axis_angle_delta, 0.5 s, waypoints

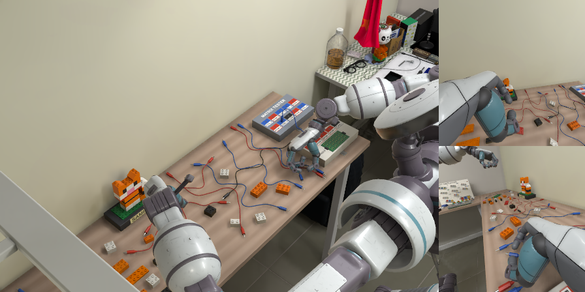R 534 -156 25, -51 40 -76, 61 79 1, 7, tips 24 39 134, 27 79 135, 9 54 93. L 638 398 278, 0 -58 -82, -100 0 0, 8, tips 25 -38 133, 26 -78 135, 9 -54 93. Camera -244 1157 1560, 50 -54 -68, -74 -67 -1

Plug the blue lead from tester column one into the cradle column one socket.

right position: 0.4 1.0 -1.8; rotation: 0.01 0.06 -1.00 1.2; gripper: 0.8; thumb: 0.0 0.0 0.0; index: 0.0 0.0 0.0; middle: 0.0 -0.1 0.0
left position: 0.0 0.0 0.0; gripper: 0.8; thumb: 0.0 0.1 0.0; index: 0.0 -0.1 0.1; middle: 0.0 0.0 0.1
